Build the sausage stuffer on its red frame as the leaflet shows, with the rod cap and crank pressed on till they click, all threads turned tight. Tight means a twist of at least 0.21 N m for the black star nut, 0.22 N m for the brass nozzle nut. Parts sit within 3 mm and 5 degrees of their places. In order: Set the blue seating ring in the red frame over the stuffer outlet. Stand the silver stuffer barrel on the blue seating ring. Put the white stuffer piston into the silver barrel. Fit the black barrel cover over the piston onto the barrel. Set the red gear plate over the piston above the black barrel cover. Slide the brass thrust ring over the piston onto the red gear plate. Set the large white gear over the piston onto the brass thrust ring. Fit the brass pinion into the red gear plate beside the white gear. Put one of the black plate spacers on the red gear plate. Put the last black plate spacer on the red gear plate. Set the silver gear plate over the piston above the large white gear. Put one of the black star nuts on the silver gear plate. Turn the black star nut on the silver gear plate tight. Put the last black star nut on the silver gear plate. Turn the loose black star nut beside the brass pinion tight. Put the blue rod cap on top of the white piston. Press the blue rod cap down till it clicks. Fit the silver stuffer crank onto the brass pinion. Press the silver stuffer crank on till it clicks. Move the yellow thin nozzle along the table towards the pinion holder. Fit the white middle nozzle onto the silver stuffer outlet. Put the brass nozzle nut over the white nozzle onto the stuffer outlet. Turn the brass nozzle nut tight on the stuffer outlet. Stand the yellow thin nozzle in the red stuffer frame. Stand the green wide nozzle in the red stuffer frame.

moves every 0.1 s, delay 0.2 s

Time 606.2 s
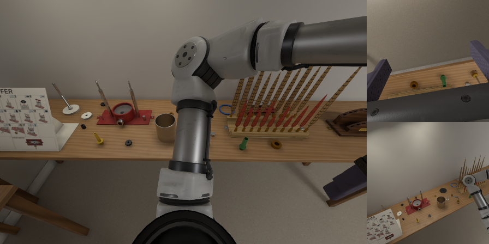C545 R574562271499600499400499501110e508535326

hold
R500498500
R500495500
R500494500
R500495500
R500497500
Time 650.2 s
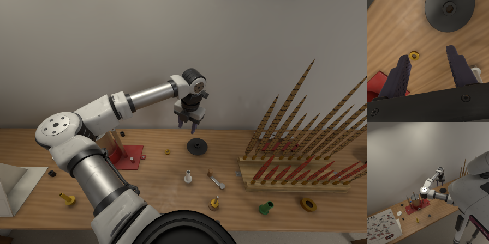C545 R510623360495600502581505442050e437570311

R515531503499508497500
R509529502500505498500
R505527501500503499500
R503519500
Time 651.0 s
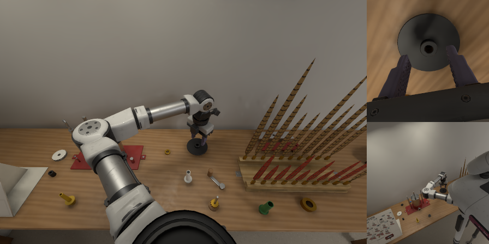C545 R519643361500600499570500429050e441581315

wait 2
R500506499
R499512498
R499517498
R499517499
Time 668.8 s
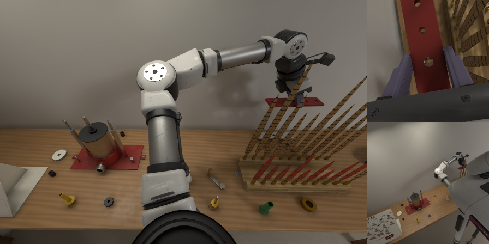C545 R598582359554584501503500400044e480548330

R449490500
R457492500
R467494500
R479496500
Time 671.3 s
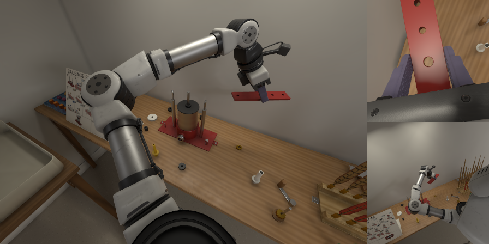C545 R571577360555584501503499400044e461550323

hold
hold
hold
hold
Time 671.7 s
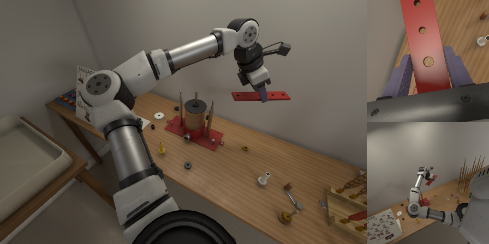C545 R571577360554584501502499400044e458550322

R498494500
R494490501500501500500
R482488503500504501500
R470489506500508501500
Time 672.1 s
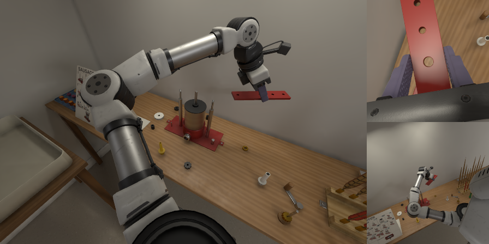C545 R570575360554584501502499400044e458549322

R459489509500510501500
R452490510501511501500
R450490510501512501500
R450490510500512501500
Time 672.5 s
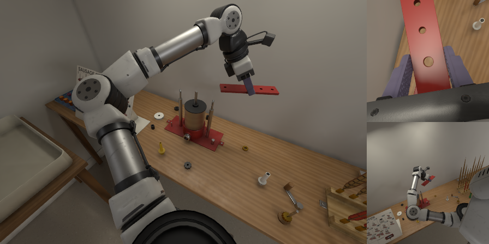C545 R557571363553585495491500400044e454551320

R450490510500512501500
R450490510500512501500
R449489510500512500500
R450490510500512500500
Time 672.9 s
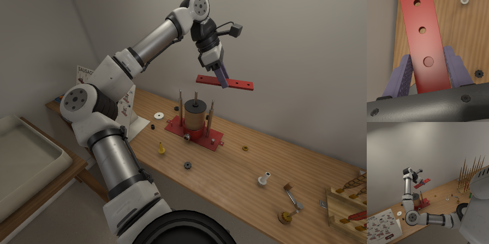C545 R533566367550585486472501404044e447555316

R451490510500512500500e496492494
R454491510500511500500e498486493
R462494507500509500500e499489495
R473500505500507500500e499493496
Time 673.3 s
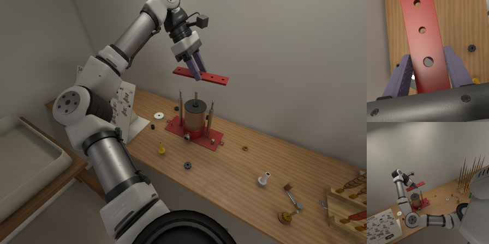C545 R513562372548585477456501410044e445553314

R486504503e498495496
R494506502500502500500e498495496
hold
hold
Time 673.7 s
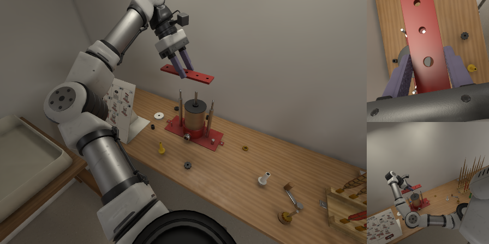C545 R505563373547585474450501413044e444551312

hold
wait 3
R503504502
R506510505
R510520511499499500500
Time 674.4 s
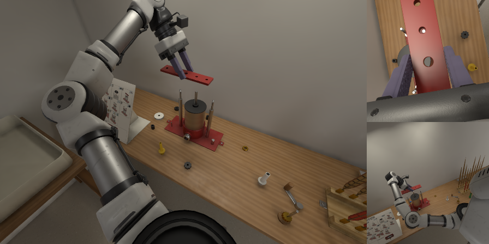C545 R506564374547585474450501413044e444551312

R514529516
R518536520
R520538521499500499500
R517533518
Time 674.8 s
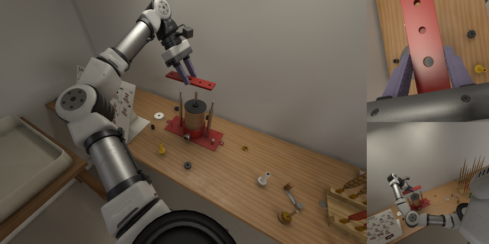C545 R511575380547584474451500413044e448557317

R512526514
R507517507
R503511503
R501507501
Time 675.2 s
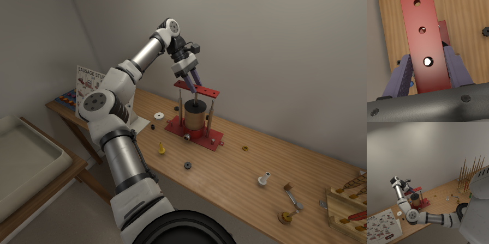C545 R517587385547584473451500413044e452563322

R500505500
hold
hold
hold
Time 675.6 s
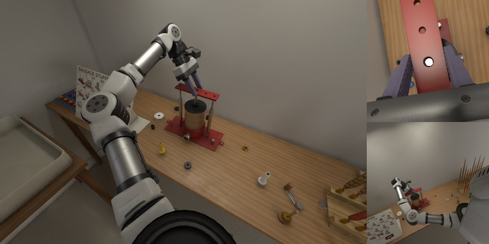C545 R517590386547584473451500413044e452564322

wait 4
R500502500
R500505500
R500507500
R500507500
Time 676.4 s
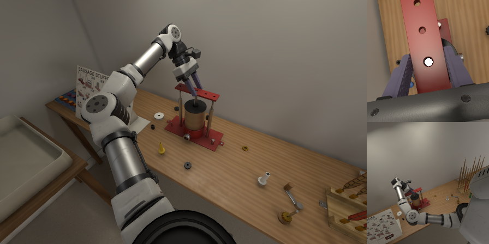C545 R517591386547584473451500413044e451564322

R500506500
R500505500
R500503500
hold
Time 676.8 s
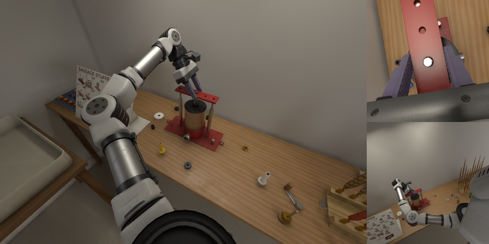C545 R517593386547584473451500413044e451566322

hold
R500504500
R500509500
R500516500
R500521500e496507498
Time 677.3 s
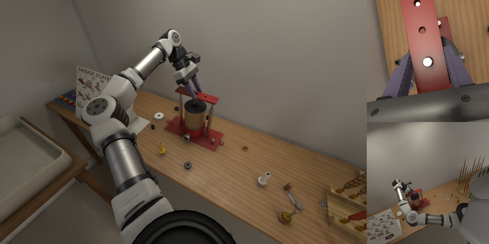C545 R517595386547584473451500413044e450567322

R500520500
R500515499
R501510499
R501506499
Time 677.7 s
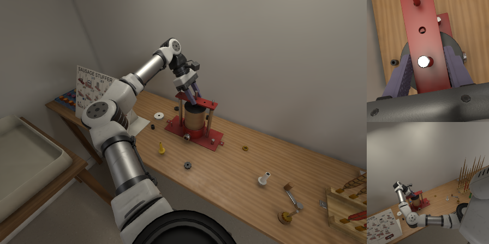C545 R517602386547584473451500413044e449569321

hold
hold
R501500500
hold
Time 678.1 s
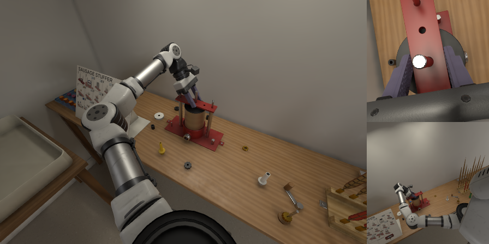C545 R517605386547584473451500413044e449571321

R501500499500500500512
R501500499
hold
hold
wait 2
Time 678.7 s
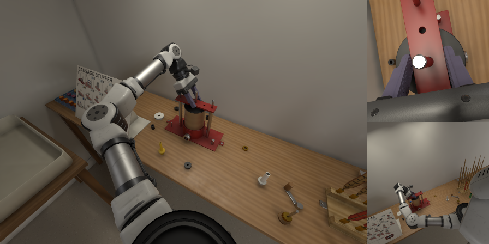C545 R517605386547584473451500413055e449571321

hold
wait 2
R497494502
R493488504
R489480506
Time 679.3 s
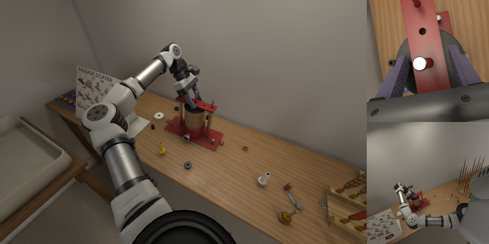C545 R517604386547584473451500413056e449571321

R489477506
R499480501
R513486493500500500488
R530490484500500501500
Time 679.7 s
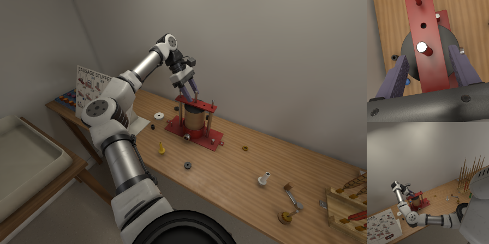C545 R514596388547584473451500413056e450567322

R541493477501500502500
R548500475502500503500
R549507475503500505500
R548516478504500508500
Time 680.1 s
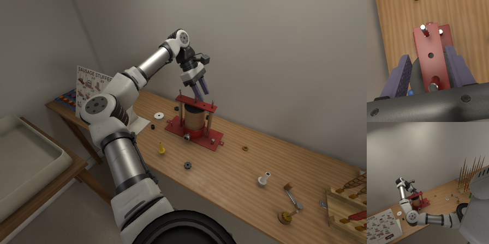C545 R529593379545586474451500413044e451564322

R545523480506500510500
R544529482507500511500e522488510
R542532483507500512500
R541532484507500513500
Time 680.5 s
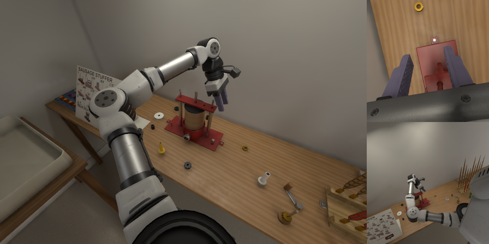C545 R549602370533593481451500413044e458561325

R541533484508500513500
R540534484508500512500
R538536485507501512500
R532537488506501510500
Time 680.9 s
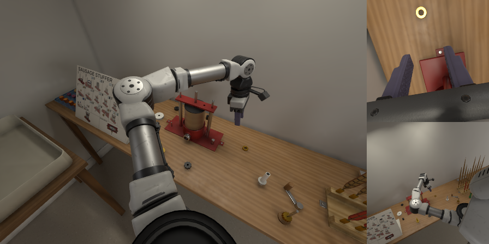C545 R563615364517598490451500413044e469557330

R524537491504500508500
R516535493503500505500
R512533495502500503500
R508531497502500502500
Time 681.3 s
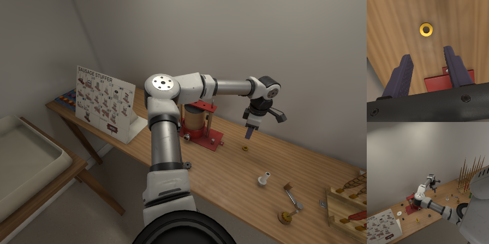C545 R576632359502600498450499413044e488559335

R505529498
R502521499
R501513500
R500506500
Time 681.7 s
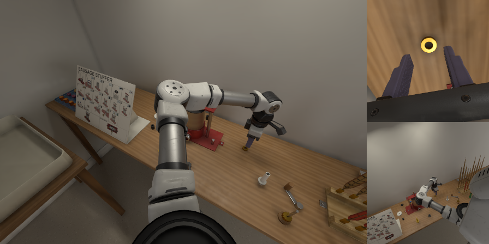C545 R578643358500600500450500413044e492564336

hold
hold
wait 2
R499505500
R498512501
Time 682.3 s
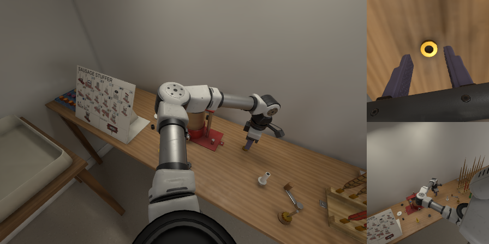C545 R578645358500600500450500413044e492565337

R498517501
R499518500
R499515499
R500511500
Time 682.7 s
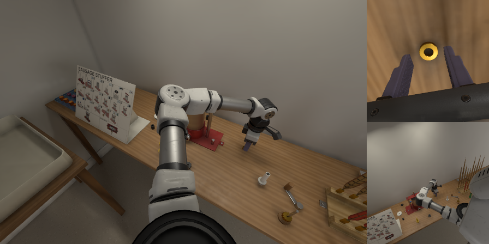C545 R578650358500600500450500413044e492567337

hold
R500502500
hold
R500500500500500500460
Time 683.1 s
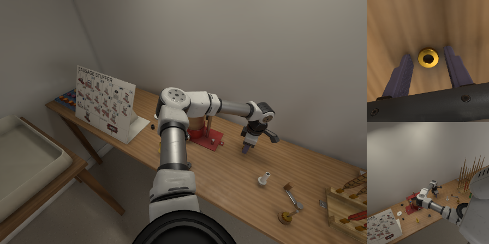C545 R578654359500600500450500413044e493570337

R500500500500500500460
R500500500500500500460
hold
R500500500500500500466
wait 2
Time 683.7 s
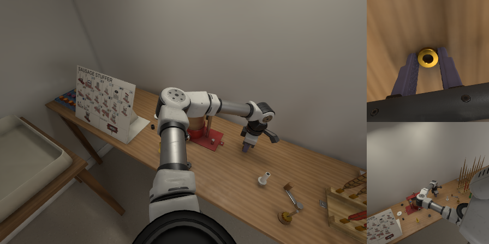C545 R578654359500600500450500413027e493570337

hold
R500493500
R500485500
R500470500
R500458500
R500448500
